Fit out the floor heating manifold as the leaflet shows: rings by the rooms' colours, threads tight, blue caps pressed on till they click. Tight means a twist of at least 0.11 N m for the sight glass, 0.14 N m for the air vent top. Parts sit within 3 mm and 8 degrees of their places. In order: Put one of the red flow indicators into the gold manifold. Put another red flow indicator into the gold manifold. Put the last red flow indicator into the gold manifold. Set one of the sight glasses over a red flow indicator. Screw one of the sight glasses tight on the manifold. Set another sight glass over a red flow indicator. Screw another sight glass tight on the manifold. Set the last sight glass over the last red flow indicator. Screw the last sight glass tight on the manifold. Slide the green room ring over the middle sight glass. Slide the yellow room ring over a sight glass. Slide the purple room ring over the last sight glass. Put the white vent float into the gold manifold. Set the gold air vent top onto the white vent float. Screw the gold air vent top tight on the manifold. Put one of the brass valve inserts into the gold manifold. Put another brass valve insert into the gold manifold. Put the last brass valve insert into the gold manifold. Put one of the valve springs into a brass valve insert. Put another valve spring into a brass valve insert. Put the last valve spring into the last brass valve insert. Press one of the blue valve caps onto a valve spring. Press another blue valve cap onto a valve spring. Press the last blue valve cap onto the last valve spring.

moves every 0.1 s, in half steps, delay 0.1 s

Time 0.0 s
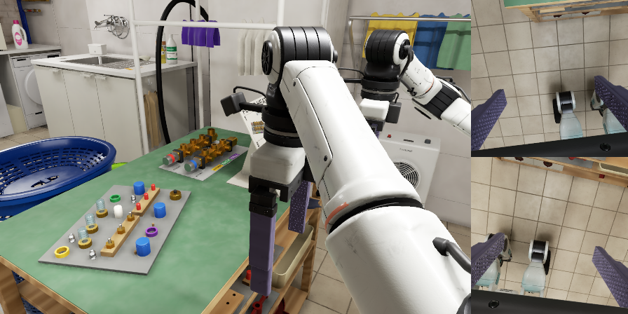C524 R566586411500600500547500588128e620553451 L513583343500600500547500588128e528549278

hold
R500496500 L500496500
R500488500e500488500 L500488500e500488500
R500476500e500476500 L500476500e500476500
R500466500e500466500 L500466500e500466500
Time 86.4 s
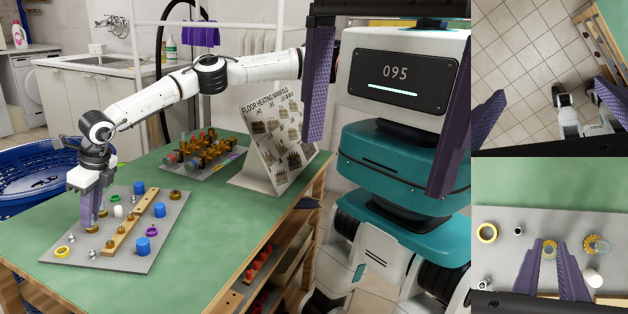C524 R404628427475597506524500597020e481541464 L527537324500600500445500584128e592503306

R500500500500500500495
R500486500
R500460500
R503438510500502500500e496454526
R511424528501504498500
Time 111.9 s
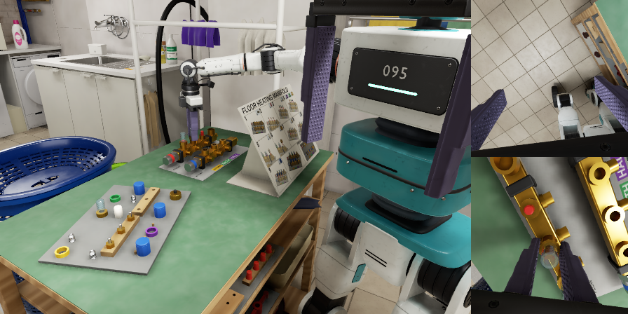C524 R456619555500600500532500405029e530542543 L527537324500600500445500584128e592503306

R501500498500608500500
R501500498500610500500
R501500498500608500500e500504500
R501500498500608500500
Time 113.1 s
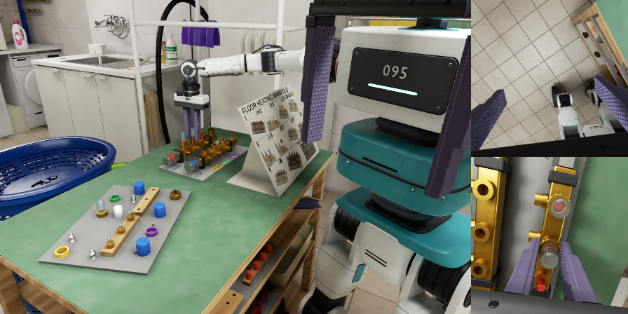C524 R456619555500600500417500556029e530543543 L527537324500600500445500584128e592503306

R499500497500608500500e498504499
R499500497500606500500
R499500497500572500500
R501500498500528500500
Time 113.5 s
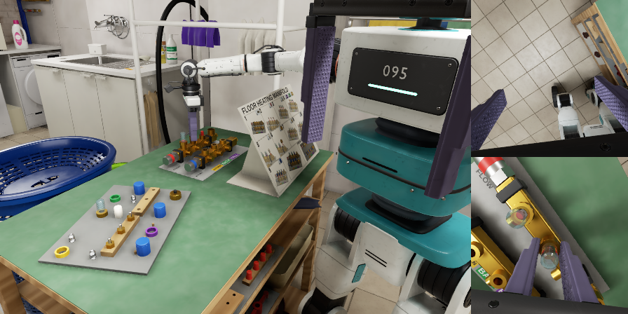C524 R456619555500600500481500598029e530543543 L527537324500600500445500584128e592503306

hold
hold
R499500497500498500514
R499500497500498500510
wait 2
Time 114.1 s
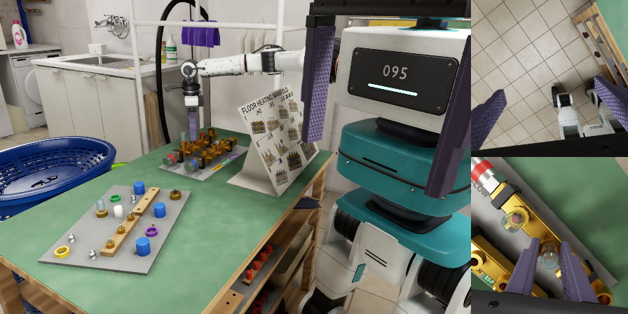C524 R456619555500600500487500599029e530543543 L527537324500600500445500584128e592503306

hold
R501500503
R501500503500484500500
R500500500500444500500e498506499
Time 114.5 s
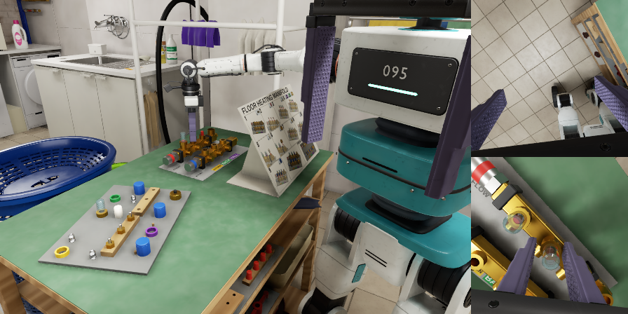C524 R456619555500600500486500599039e530543543 L527537324500600500445500584128e592503306

R500500500500412500500
R500500500500402500500
R500500500500400500500e500500500
R500500500500398500500
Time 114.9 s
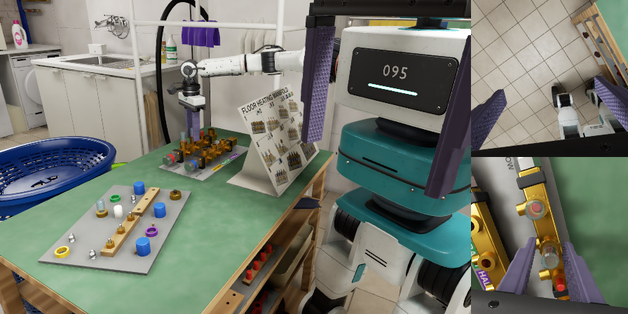C524 R456619555500600500435500576039e530543543 L527537324500600500445500584128e592503306

R500500500500398500500
R500500500500400500500e500498500
R500500500500400500500
R500500500500398500500e500502500
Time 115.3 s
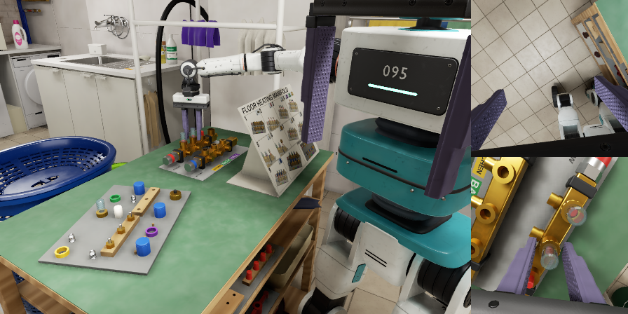C524 R456619555500600500400500509039e530542543 L527537324500600500445500584128e592503306

R498500499500398500500
R500500500500400500500
R500500500500400500500e500502500
R500500500500400500500
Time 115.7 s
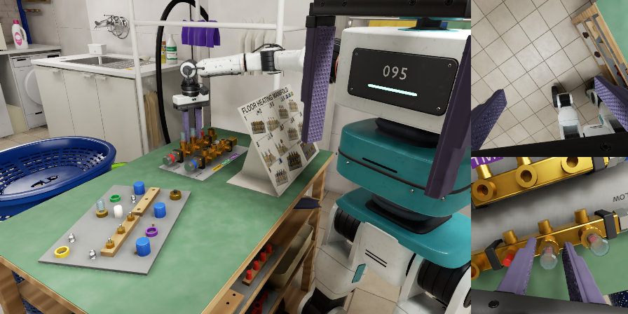C524 R456619555500600500423500437039e530542543 L527537324500600500445500584128e592503306

R500500500500400500500
R500500500498398499500e503500499
R500500500498398499500
R500500500500400500500
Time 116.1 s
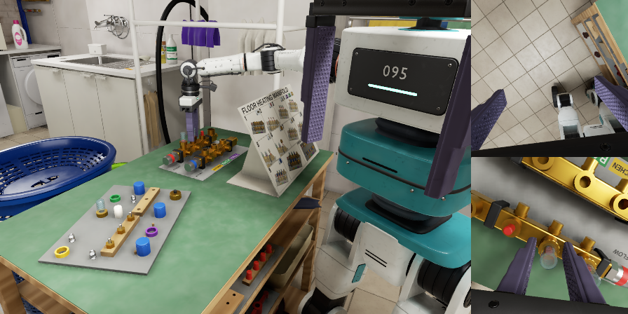C524 R456619555500600500489500401039e530542543 L527537324500600500445500584128e592503306

R500500500500400500500e500502500
R500498500500398500500
R500500500500398500500
R500500500498400499500e503500499
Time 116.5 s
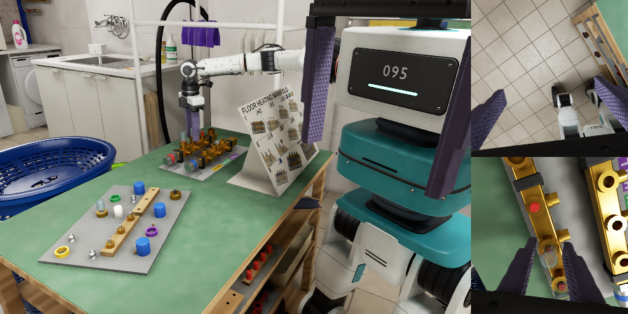C524 R456619555500600500562500422039e530542543 L527537324500600500445500584128e592503306

R500500500498400499500
R500500500500400500500
R500500500500398500500e500500500
R500500500500398500500
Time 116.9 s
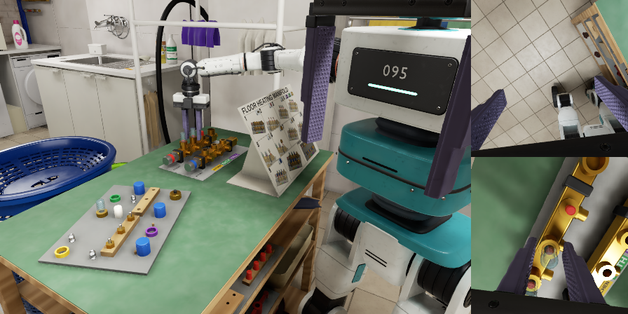C524 R456619555500600500599500487039e530541543 L527537324500600500445500584128e592503306

R499500502500400500500
R500500500500400500500e498504499
R500500500500400500500
R500500500500398500500
